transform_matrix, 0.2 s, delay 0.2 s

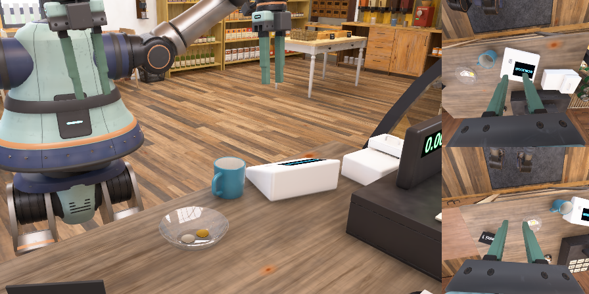R 423 -1 1143, 3 9 -100, 1 100 9, 31. L 380 391 1117, 15 -2 -99, -18 98 -4, 31. Camera 1078 -116 1299, -81 44 -38, 47 88 1
right matrix: -1.000 0.007 0.027 0.423 0.010 0.996 0.092 -0.001 -0.026 0.092 -0.995 1.143; gripper: 0.031
left matrix: -0.972 -0.179 0.151 0.380 -0.183 0.983 -0.016 0.391 -0.146 -0.043 -0.988 1.117; gripper: 0.031

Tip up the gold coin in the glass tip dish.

right matrix: -0.999 0.003 0.049 0.434 0.012 0.984 0.178 0.001 -0.048 0.178 -0.983 1.120; gripper: 0.010
left matrix: -0.926 -0.285 0.247 0.344 -0.297 0.955 -0.012 0.398 -0.232 -0.084 -0.969 1.079; gripper: 0.029
